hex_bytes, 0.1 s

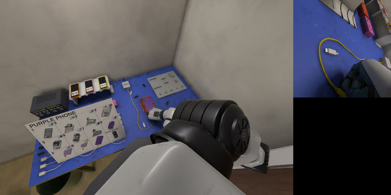R 52 736 330, 8 96 28, -96 0 27, 7, tips 18 31 107, 18 63 108, 7 43 74, -10 40 66, -22 39 59. Base. Head -47 55. Camera 736, 0 82 57, 100 0 0

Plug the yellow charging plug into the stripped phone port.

804804805800800800EED800800800800800800800800800800800800800800800800800800800800
